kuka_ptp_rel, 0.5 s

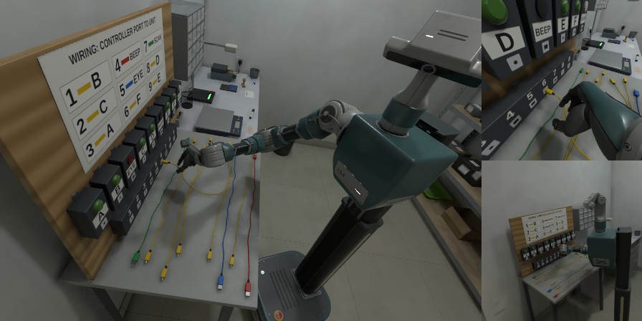R joints 18 41 -23 106 -5 -100 129, 548 -368 898, 56 -9 -82, -16 -99 0, 15, tips 15 26 125, 15 69 125, 7 43 73, -10 40 64, -22 40 58. Torso joints 732. Base. Camera 611 337 1562, -32 -69 -65, -94 30 15

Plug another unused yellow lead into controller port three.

PTP_REL {A1 -5.68, A2 1.03, A3 -5.84, A4 11.56, A5 -0.46, A6 7.36, A7 -4.59}
SET_middle({middle_x -1.0, middle_y -0.4, middle_z 1.1})
SET_ring({ring_x 0.0, ring_y 0.0, ring_z 2.0})
SET_little({little_x 0.5, little_y -0.6, little_z 1.1})
